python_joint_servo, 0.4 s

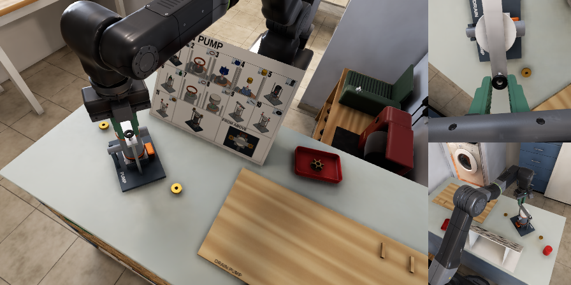R joints 7 56 39 0 84 -60, 734 -144 211, 0 0 -100, -80 60 0, 21. Torso joints 539. Base. Camera 962 153 646, -55 -22 -80, -48 88 9
arm.servo_j([0.118, 0.982, 0.682, 0.005, 1.474, -1.048])
arm.gripper.move(0.021)
torso.move(0.539)
base.move(0.000, 0.000, 0.000)

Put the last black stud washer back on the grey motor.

arm.servo_j([0.117, 0.989, 0.693, 0.005, 1.456, -1.047])
arm.gripper.move(0.015)
